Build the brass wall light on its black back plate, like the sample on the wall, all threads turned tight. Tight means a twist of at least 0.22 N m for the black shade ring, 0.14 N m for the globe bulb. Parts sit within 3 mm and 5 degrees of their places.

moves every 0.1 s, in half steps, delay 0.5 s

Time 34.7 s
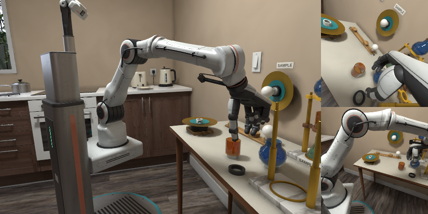C511 R574570414501600501579499561072t521520677i534613678m509613678r486557594l470556585e477490461

R495512497
hold
hold
hold
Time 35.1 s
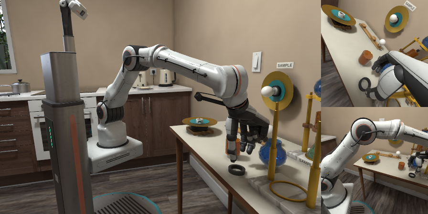C511 R569583408501600501572499569072t521520677i534613678m509613678r486557594l470556585e479496455

hold
R499498503
hold
R499498503
R499498503500498500500
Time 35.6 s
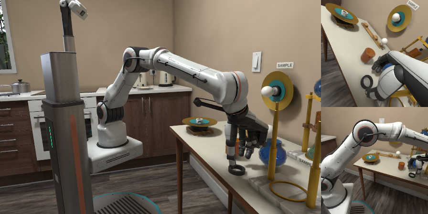C511 R569585408501600500572499569072t521520677i534613678m509613678r486557594l470556585e479496455

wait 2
R496506501
R494514500
R491522499
R491526499
R494524500
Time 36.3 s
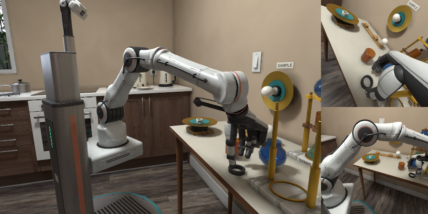C511 R569584408501600500571499570072t521520677i534613678m509613678r486557594l470556585e479496455

R496518501t500503500i500497500m500497500
R499512503t500509500i500492500m500491500
R499508503t500512500i500488500m500488500
Rt500511500i500488500m500488500
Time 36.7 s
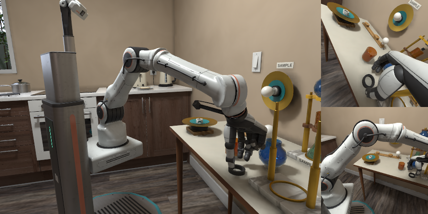C511 R567588408501600500571499570072t521520677i534613678m509613678r486557594l470556585e479497454

R500500500t500510500i500489500m500495500
R500500500t500497500i500496500m500501500
R498502501t500504499i499500500m500497499r500500499
Rt501514497i499496499m500491498r500500496l500500497
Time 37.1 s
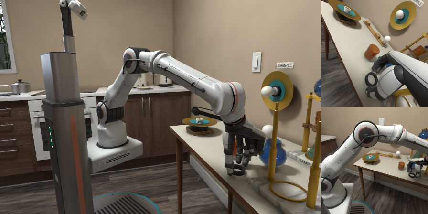C511 R567592408501600500571499570061t521525677i534608678m509607678r486557594l470556585e479497454

Rt502524495i499491498m500488497l501500496
R501500502t502525494i499489497m499487496r500500496l501501496
Rt502526494i498488497m499486496r500500496l501501496
R501498502r500500496
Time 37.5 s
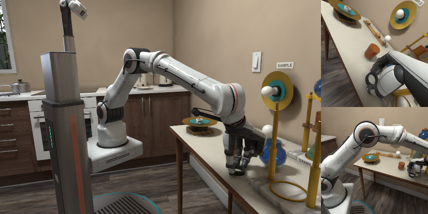C511 R567593408501600500571499570050t521529677i534599678m509602678r486557594l470556585e479498453

R499490503r500501496l500501497
R499478504499500498500r500501496l500501497
R502454506497496491500
R503432509494494483500t501526494r500501496l500501497
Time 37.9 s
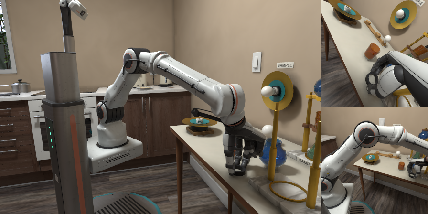C511 R567593408501600500571499570046t522532676i534598678m509600678r486557589l470556580e480498453

R504414518491490473500
R504406526489488468500r499501497l500501497
R505404534487486468500
R506406542487486468500r499502498l500501499
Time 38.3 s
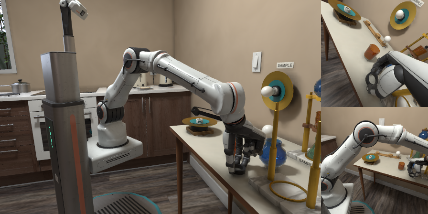C511 R567590408502600500571498570046t522531677i533598678m508600678r486558584l470558576e478495455

R505408553487486468500
R502410563486486471500
R499418572487486475500
R497424579488486477500
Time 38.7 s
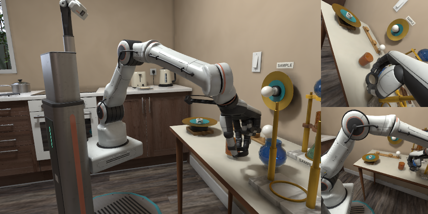C511 R569571412523597493564490576046t522531677i533598678m508600678r486559581l469559573e469485464

R496430590487486481500
R495440592489486485500
R493448599490486489500
R490456602489488493500
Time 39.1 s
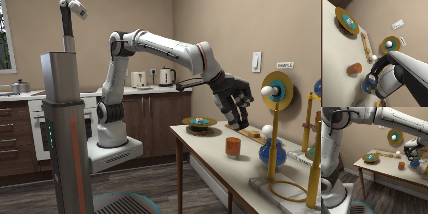C511 R572551423545588486553486584046t522531677i533598678m508600678r485560579l469560572e458476477

R487464608491488499500
R487472612492486503500
R486482610494486508500
R485488613496486512500
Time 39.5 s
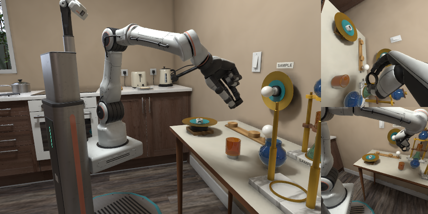C511 R572536442559579483542488590046t522531677i533598678m508600678r485560579l469560572e446470491

R483498607497488516500
R483508607498486520500
R483518607500486525500
R482528603501486529500
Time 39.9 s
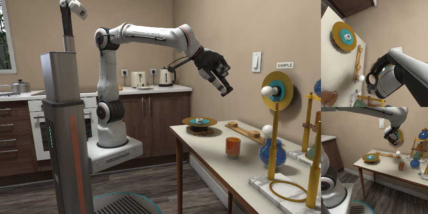C511 R570529466561577482534495594046t522531677i533598678m508600678r485560579l469560572e435469501

R482540597504486530500
R481550589507486534500
R480558578508486535500
R481564563507486534500t500525494i499489498r500501500
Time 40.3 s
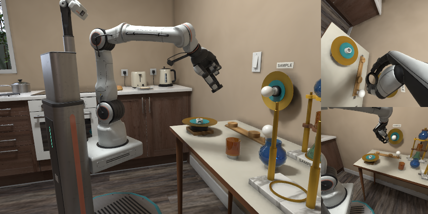C511 R566530490552584484525502597046t522531677i533598678m508600678r485560579l469560572e432469502

R484568547508486531500
R486566534508488529500
R488560521509492527500
R489554512508492523500
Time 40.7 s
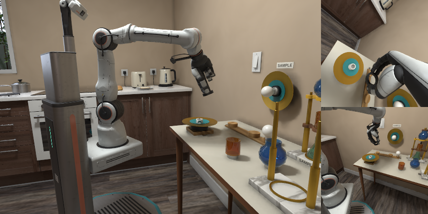C511 R561540511532594490514505599046t522531677i533598678m508600678r485560579l469560572e440469500

R492540507506494517500
R496526506503496509500
R497512503501498504500
R498502501501500502500
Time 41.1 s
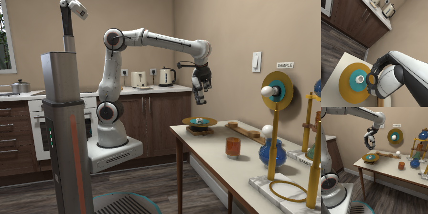C511 R556554521511599496504503600046t520531676i533598678m508600678r486561580l469560572e453471499

R497498499
R497498499
hold
hold
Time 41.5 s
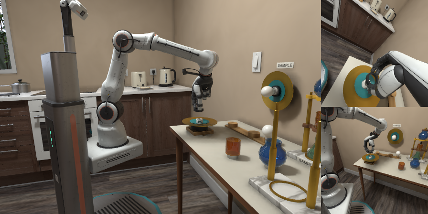C511 R555562523500600500500500600046t520531676i533598678m508600678r486561580l469560572e460473499

hold
R499500498
hold
hold
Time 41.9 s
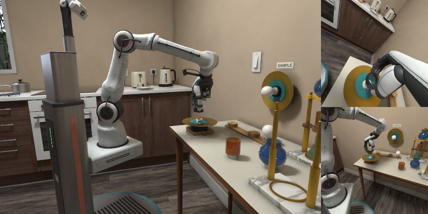C511 R554562523500600500500500600046t520531676i533598678m508600678r486561580l469560572e460473499

hold
R500508500
R502520499t502525494m500486495
R504536499
R506544500
R504542501
R502532499
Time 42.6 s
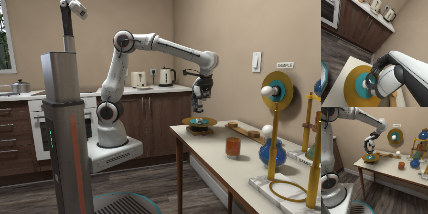C511 R555563522500600500500500600046t520531676i533598678m508600678r486561580l469560572e460473499

R499524498
R497520499
R498514501
R500508500
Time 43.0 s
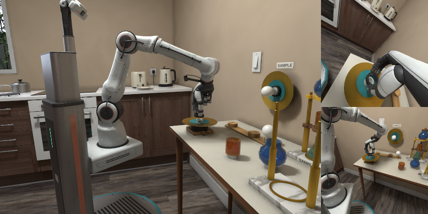C511 R556572522499600500500500600046t521531676i534598678m509600678r486561580l469560572e464474498

hold
hold
R498506501500526500500
R498506501500556500500
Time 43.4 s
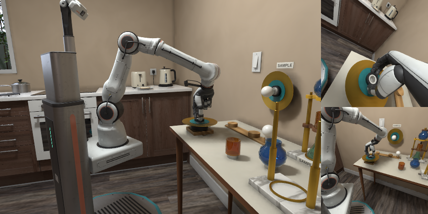C511 R556577522500600500500500600046t521531676i534597678m509600678r486561580l469560572e466475498

R497504499499574498500
R497506499499584498500
R497506499499580498500
R497506499499568498500t503525495
R497506497497556499500
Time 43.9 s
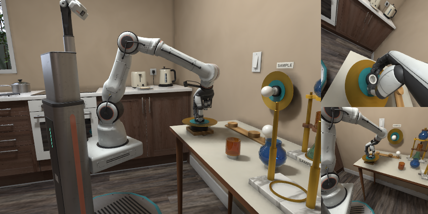C511 R556577522499600501513499599046t521531676i534597678m509600678r486561580l469560572e460473498

R497506497497552499500
R497506497497546499500
R497506497497538499500t501523495
R497506497497534499500
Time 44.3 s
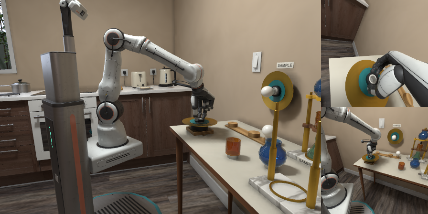C511 R556577523500600501566499575046t521532676i534598678m509600678r486561580l469560572e443470500

R497508497498532501500
R497508497498532501500
R496508495498532501500t500521495
R496508495498532501500
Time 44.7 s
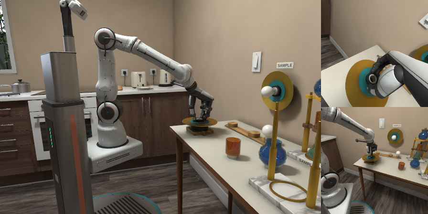C511 R556577522500600501588499547046t522532677i534599678m509601678r486561580l469560572e435469501

R496508495498532501500
R494508496496530501500t499522495
R496508495496532501500t499523495i498488497
R496508495498532501500
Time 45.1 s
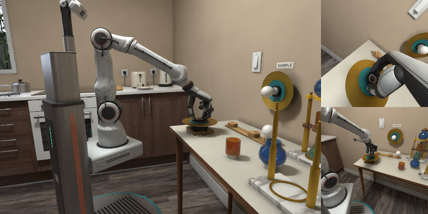C511 R556577523501600501597499524046t523532677i534599678m509601678r486561580l469560572e431469500

R496508495498532501500
R496508493498532501500
R496508493499542503500
R496508493499558503500
